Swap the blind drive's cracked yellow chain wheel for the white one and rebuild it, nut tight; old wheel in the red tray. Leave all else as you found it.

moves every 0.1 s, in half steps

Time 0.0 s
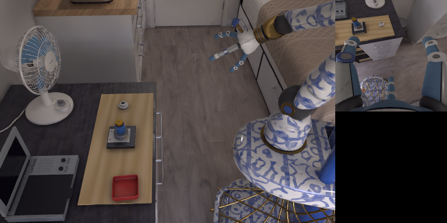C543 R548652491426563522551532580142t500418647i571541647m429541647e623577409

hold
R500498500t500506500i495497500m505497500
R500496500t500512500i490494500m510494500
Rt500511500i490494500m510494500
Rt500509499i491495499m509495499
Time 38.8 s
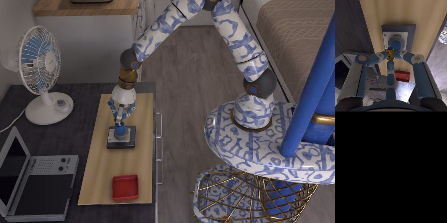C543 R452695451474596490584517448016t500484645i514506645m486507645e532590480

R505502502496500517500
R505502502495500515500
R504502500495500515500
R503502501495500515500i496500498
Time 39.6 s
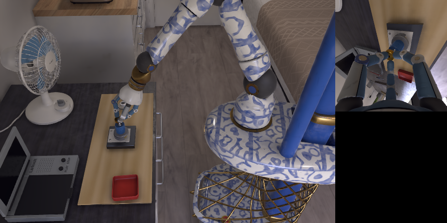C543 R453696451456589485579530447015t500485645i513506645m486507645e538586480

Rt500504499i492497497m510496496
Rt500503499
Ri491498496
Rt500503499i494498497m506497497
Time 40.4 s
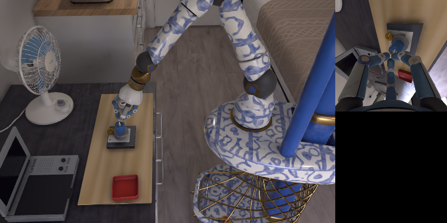C543 R453696451457589485579530447005t500488645i509505645m492504645e538586480

Rt500503501i498499501m502499501
Rt500504500i497498500m504499500
Rt500501500i501500500m500501500
R498492501499500498500t500493500i507504500m492505500
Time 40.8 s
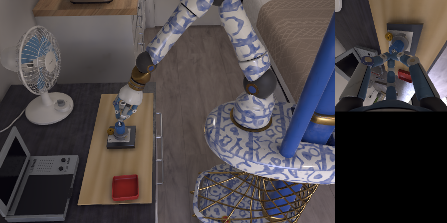C543 R453696451457589485579530447002t500491647i508504647m493504647e538586480

R496480501498502494500t500487500i512507500m487507500
R491476505497504486500t500483500i515509500m484509500
R480480510496504478500t500486500i513508500m487507500
R469488514495504474500
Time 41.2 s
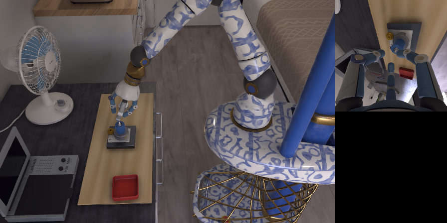C543 R451692452465592484581521445036t500473647i522513646m478513646e537588484

R463494516494506472500i504502500
R461498517494506472500
R461502517494506472500
R461506517495506474500
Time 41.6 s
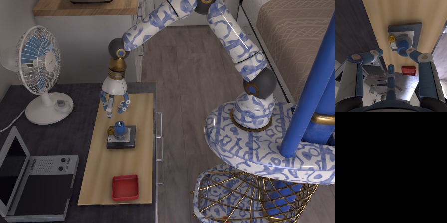C543 R444691455483597481581502441044t500470647i526515646m474515646e526599489

R461508517495506474500
R463514516494506472500
R467522515494506472500
R476530509495506474500
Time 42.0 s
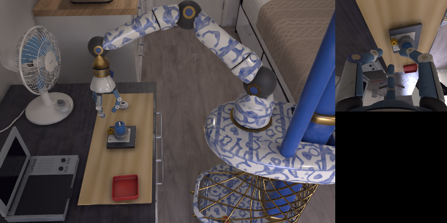C543 R437694458501597476577484438044t500470647i526515646m474515646e513612487

R483536506495508474500
R489538504495508474500
R493542503495506474500
R498542501494506472500
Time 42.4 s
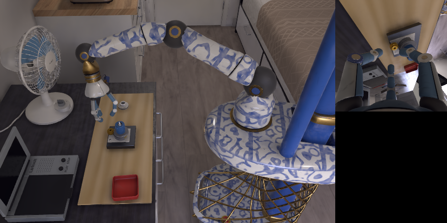C543 R434702459518594472569467435044t500470647i526515646m474515646e503628483

R500542500494506472500
R499532498495504482500
R499518498499502492500
hold
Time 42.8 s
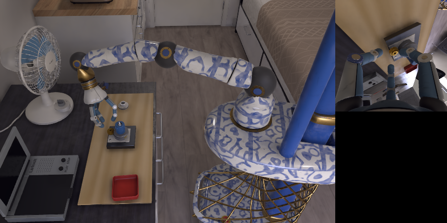C543 R435708459530590468562456435044t500470647i526515646m474515646e497643476

R500502500
hold
hold
hold
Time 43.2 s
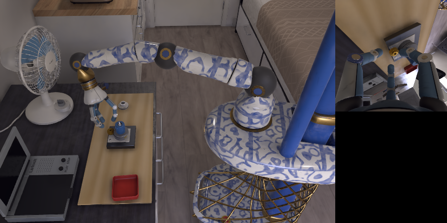C543 R435709459530590468561456434044t500470647i526515646m474515646e497643476

R501508497503498497500
R502518493506498493500
R502526489509498490500
R502526489509498490500
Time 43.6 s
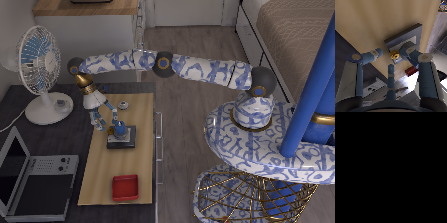C543 R435712457535590472560456433044t500470647i526515646m474515646e495649470

R505526490
R510526492
R511520496
R509516495
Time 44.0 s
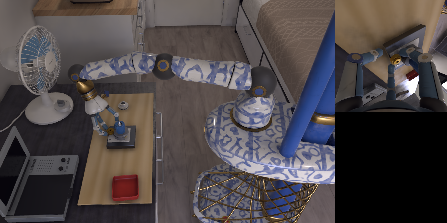C543 R437717456537589474560456433044t500470647i526515646m474515646e494651470

R502510495
R502504499
hold
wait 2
Ri498498501m503499501
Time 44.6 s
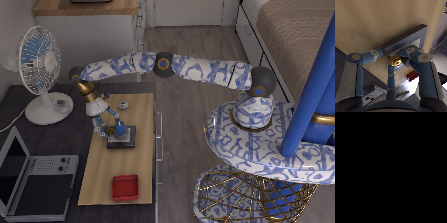C543 R437718455537589474560456433044t500470647i525515646m474515646e495649471

hold
hold
Ri499499500m503498500
Rm504498500
hold
Rm504498500
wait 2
R500502500m502499499
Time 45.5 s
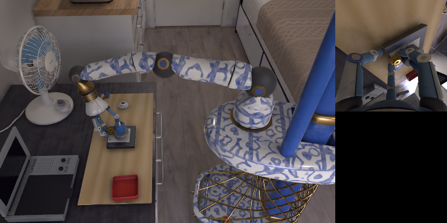C543 R437718455536589474560456433040t500470647i525514647m478513648e495649471

R500502500502498499500i499499500
R500500500
R499498498502500499500
R499498498502500499500
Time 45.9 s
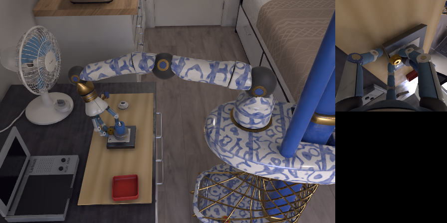C543 R437718455537589475560456433039t500470647i524514647m479512647e494650470

R499498498
hold
hold
hold
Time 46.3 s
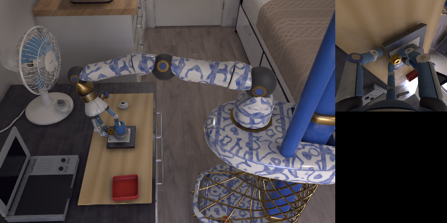C543 R437718455537589475560456433038t500470647i524513647m479512647e494651469

hold
hold
hold
hold
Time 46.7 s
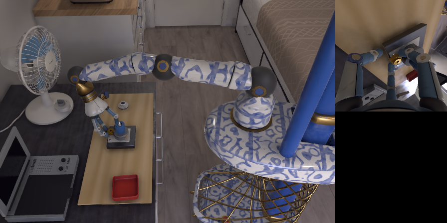C543 R437718455537589475560456433038t500470647i524513647m479512647e494651469

hold
hold
hold
hold
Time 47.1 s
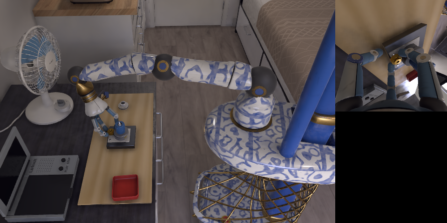C543 R437718455537589475560456433038t500470647i524513647m479512647e494651469

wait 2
R501500497
hold
R502500499
Rm501500500
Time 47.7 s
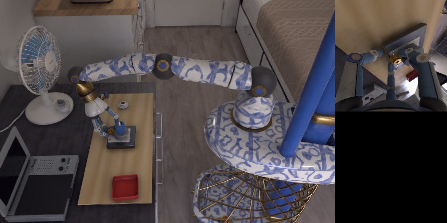C543 R437718455537589475560456433038t500470647i524513647m479512647e494650469

Rm502499500
Ri497499501m501500500
Ri497499500m505499499
Ri496498500
Ri496498500m506500499
Rm506500499
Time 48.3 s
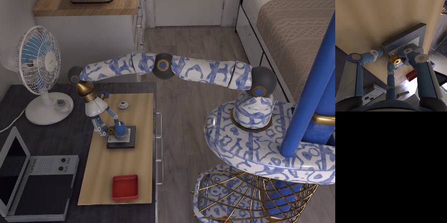C543 R437717455537589475560456433036t500470647i522513648m480510647e494650469

Ri495498499m507501498
Ri494497498m508501498
hold
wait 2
R500500500
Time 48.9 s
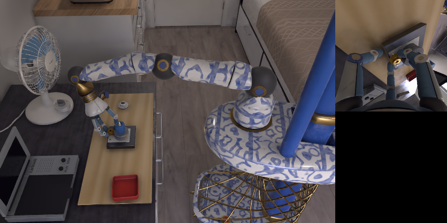C543 R437717455537589475560456433035t500470647i521512648m480510647e494650469

R500498500
hold
hold
Rm503499499
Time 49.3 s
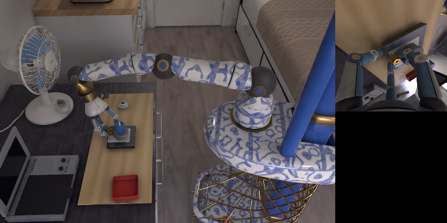C543 R437717455537589475560456433035t500470647i521512648m481510647e494650469

Ri494498499m506499499
Rm507499498
Ri493499498m509500497
Ri492499497m510501497
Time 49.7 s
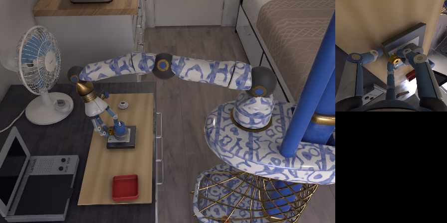C543 R437717455537589475560456433034t500470647i521511648m481510647e494650469

Ri491499497
hold
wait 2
R502496499
R502494499
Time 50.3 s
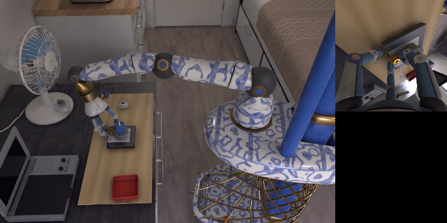C543 R437717455537589475560456433034t500470647i520511648m481510647e494650469

R500492500
R500492500
R500494500
hold
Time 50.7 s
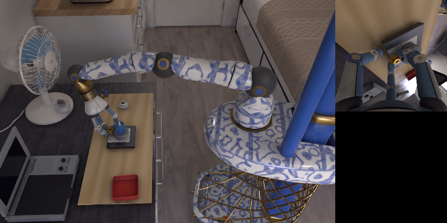C543 R437716455537589475560456433034t500470647i520511648m481511648e495649470

hold
hold
hold
R497494499503500503500
R493488498507500506500
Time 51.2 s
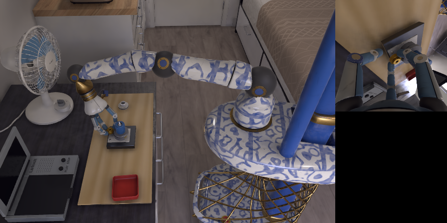C543 R437715454536590477560458432034t500470647i520511648m481511648e495648470

R488482496510500509500
R485478493511500513500
R484482485512500515500
R485486478512498515500
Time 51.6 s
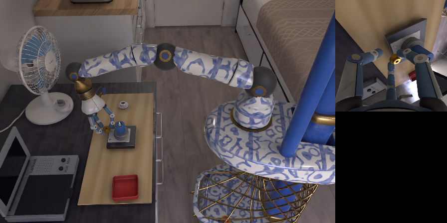C543 R434712453528595484564469429034t500470647i521511648m481511648e496640470

R487492471512498515500
R488494468512500515500
R490494468514500514500
R490496468514498514500
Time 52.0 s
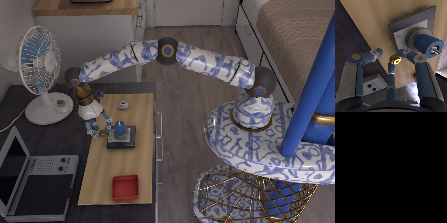C543 R431711446518598494567483428034t500470647i521511648m481511648e497633466

R494496466518498519500
R496496467520498525500
R502496465523498526500
R505498464523498526500
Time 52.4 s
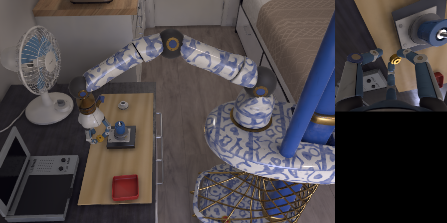C543 R430711440502600509569505428034t500470647i521511648m481511648e500622461

R508498465523500526500
R509498467523500526500
R511500468523498526500
R514502469523498526500e520468452
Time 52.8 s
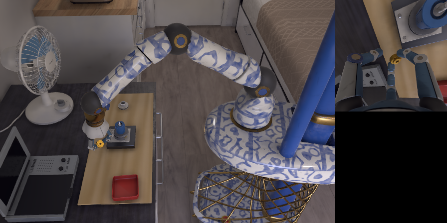C543 R431711434484595525566529431034t500470647i521511648m481511648e505613452

R515502471522498524500
R515502471524498523500
R516502470524498525500
R516504470523498526500
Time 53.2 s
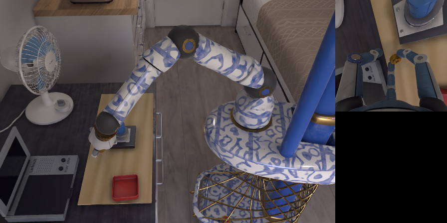C543 R434711428467586539560551439034t500470647i521511648m481511648e509609440

R517506472523500526500
R516508475524500525500
R515510477524498525500
R514512480523498526500
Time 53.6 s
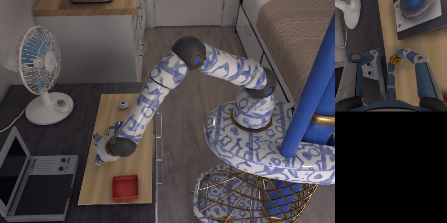C543 R436713424452571552550571450034t500470647i521512648m481511648e512610426

R513514484523498526500
R514516486522500524500
R512516491519500521500
R509516495514500514500
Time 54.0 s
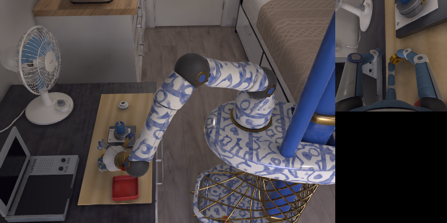C543 R438715421441554560537584461034t500470647i521512648m481511648e514616415

R505512496509500507500
R503506497
hold
hold
R500500500
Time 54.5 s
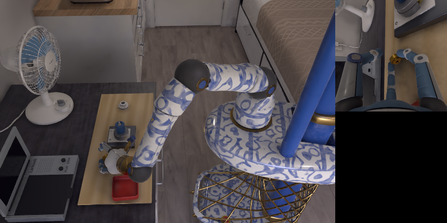C543 R439717421440551562536586463034t500470647i521512648m482511648e514619412

hold
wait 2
R502502499504500505500
R502506499507500508500
R503508497510500509500
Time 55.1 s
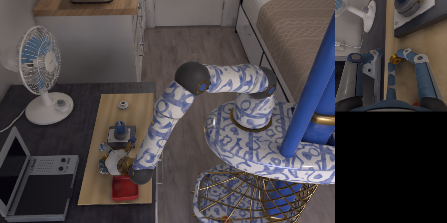C543 R439717421439548563533588466034t500470647i521512648m481511648e514620410

R504506499510500509500
R502504499
R500502500503500503500
hold
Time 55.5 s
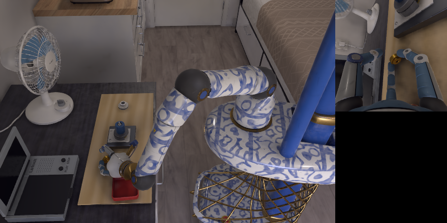C543 R439718421437542565529591470034t500470647i521512648m481511648e515624407

hold
hold
hold
R500502500
hold
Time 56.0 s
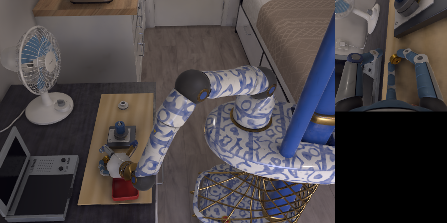C543 R439718421437542565529591470034t500470647i521511648m481511648e515624407

hold
hold
Ri495500499m505500499
Ri500500501m501500500
Rt500499500i501501500m499501500
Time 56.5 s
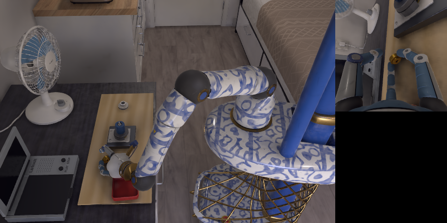C543 R439718421437542565529591470035t500470647i521511648m481511648e515624407

Rt500498500i501501500m499501500
Rt500497500i502502499m498502499
Rt500496500m498502500
Rt500494500i508505499m492505499
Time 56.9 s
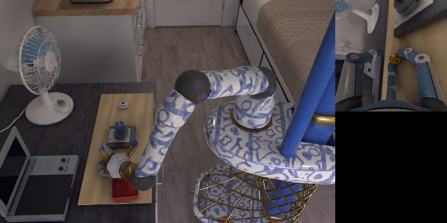C543 R439718421437542565529591470040t500467647i523512648m479512647e515624407

Rt500497500i506504499m492505499
Rt500501500m494503499
Rt500503500
Rt500503500i500501500
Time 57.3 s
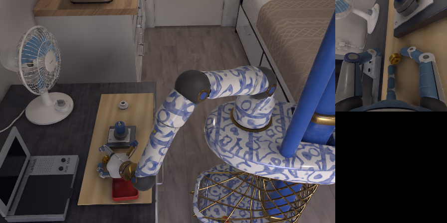C543 R439718421437542565529591470051t500465647i529516647m472516647e515624407

hold
hold
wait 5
R500496500493498494500
R501494502486498486500
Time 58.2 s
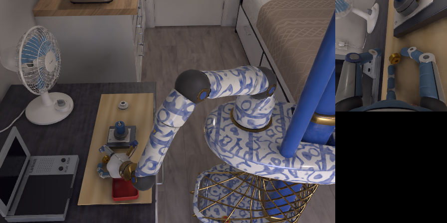C543 R439718420437544564531590469050t500467647i529517647m471516647e515623408

R501490502480500480500
R499490503476500475500
R499490503472500472500
R499490503470500473500
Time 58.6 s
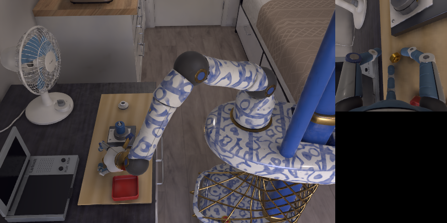C543 R440717421446563556545577455050t500467647i529517647m471516647e514614418

R500492500472498472500
R500494500472498472500
R499494503472500472500
R497494503473500474500
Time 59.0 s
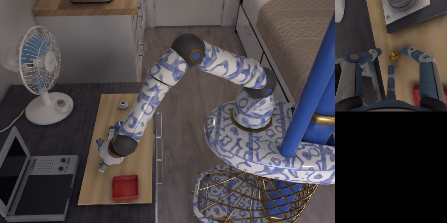C543 R440716420461582541558557442050t500467647i529517647m471516647e512608430

R499498503473500474500
R499500503472500472500
R499502503472498472500
R499504503470498473500
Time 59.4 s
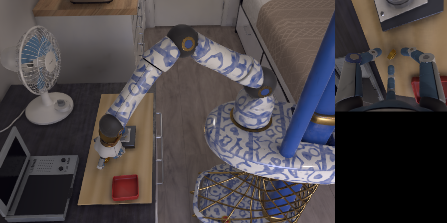C543 R440717420478595524567532433050t500467647i529517647m471516647e508609443

R501504502470500473500
R501504502473500474500
R499504503477498479500
R500504500480498482500
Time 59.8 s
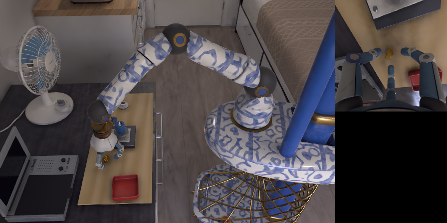C543 R441718420495600505571507430050t500467647i529517647m471516647e504615455

R505502496489500489500
R510500492
R511500489
R511500489
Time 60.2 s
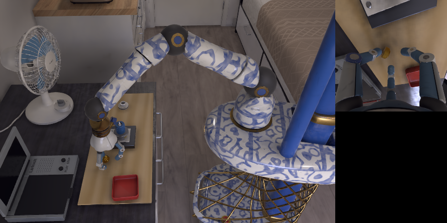C543 R442718418500600500571500430050t500467647i529517647m471516647e503616457

R509498490
R511496489
R512496491
R510494492
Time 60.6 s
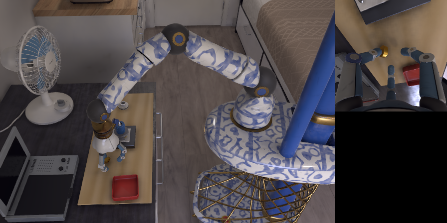C543 R445718416500600500571501430050t500467647i529517647m471516647e503615456

R504484494
R500472500500498500500
R491466510500488500500
R483468517500478500500
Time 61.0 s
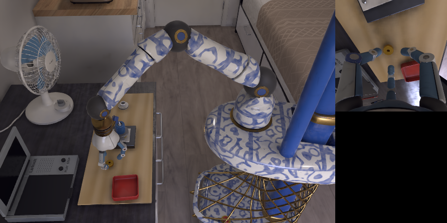C543 R444713416499600500574501432050t500467647i529517647m471516647e505613456

R485478516500472500500
R491490510500474500500
R497496503500482500500
hold
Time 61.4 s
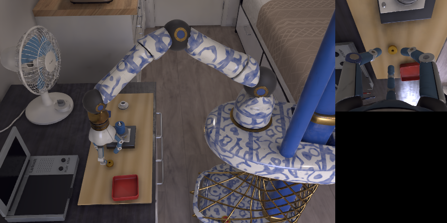C543 R442710418500600500584500446050t500467647i529517647m471516647e505613459

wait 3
Rt500499500i501500500
hold
R500498500
hold
R500488500
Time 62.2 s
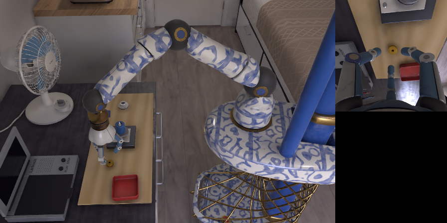C543 R442709418500600500584500446052t500466647i530517647m471516647e505613459

R500472500
R503448507499500498500
R505426519
R513424544
